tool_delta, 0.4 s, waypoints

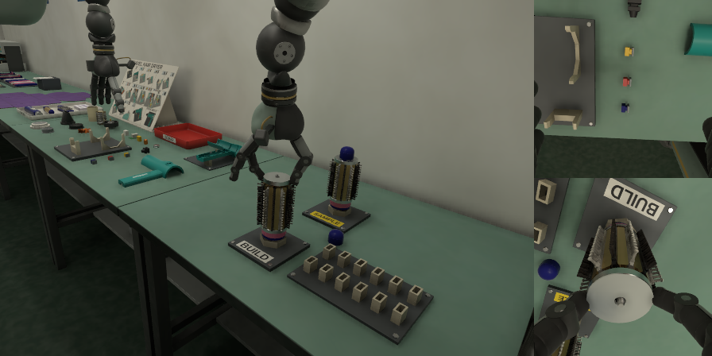R 28 246 624, 3 98 18, -97 -2 25, 48, tips 0 -36 145, 23 78 145, 0 30 146, -23 82 144. L -489 221 1118, 0 100 0, 71 0 -70, 126, tips 0 76 145, 23 -74 147, 0 -74 147, -23 -74 147. Base. Camera 404, 2 38 93, 100 -4 0

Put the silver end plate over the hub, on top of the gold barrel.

R501501504500500500486t500502499i500500500m500496499r500500500 L500500500500500500500 B500500500
